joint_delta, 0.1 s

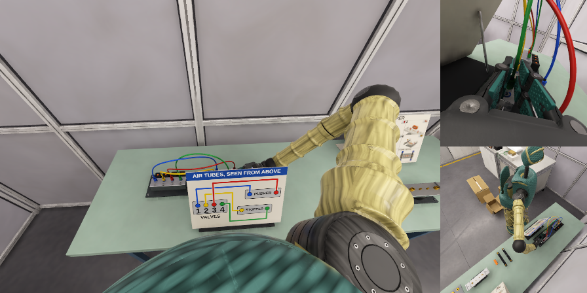R joints 105 68 14 108 39 -58 14, 512 -332 103, 28 96 -9, 96 -28 -1, 14. Torso joints 845. Base. Head -30 46. Camera 120 -42 834, 60 -35 -72, -50 -87 0

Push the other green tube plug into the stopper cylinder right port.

R495499502498501500498487 B500500500
